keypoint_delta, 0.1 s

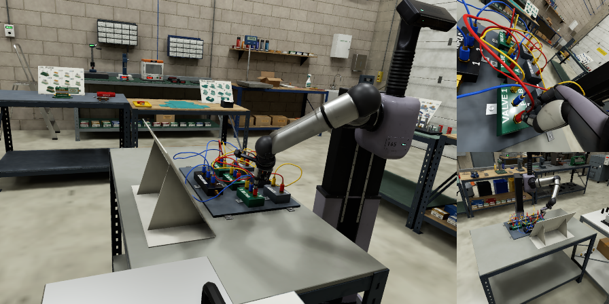R 135 419 1021, -15 99 7, 39 0 92, 0, tips 14 31 103, 15 45 104, 5 36 55, -8 34 50. Base. Camera 503, 2 29 96, 100 -8 0

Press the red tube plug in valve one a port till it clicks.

R497500499501501499501501499t501520491i502482491m500501498r500501497 B500500500
